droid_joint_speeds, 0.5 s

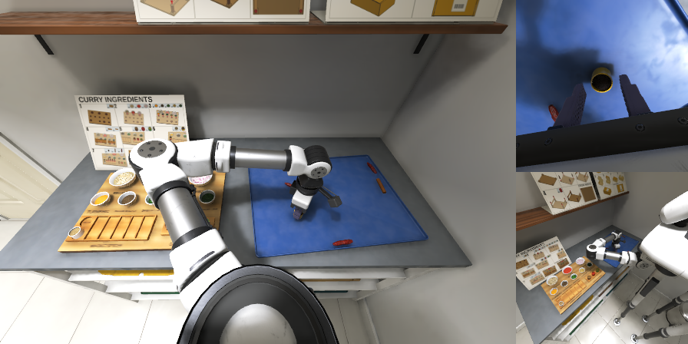R joints -42 94 94 131 90 84 -149, 574 -142 49, 0 0 -100, -87 49 0, 48. Torso joints 666. Base. Head 0 48. Camera 249 0 596, 67 0 -74, 0 -100 0

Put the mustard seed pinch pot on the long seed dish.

[0.02, -0.04, 0.10, -0.01, 0.09, -0.04, -0.01, 0.74, 0.000, 0.000, 0.000, 0.000, 0.00, 0.00]
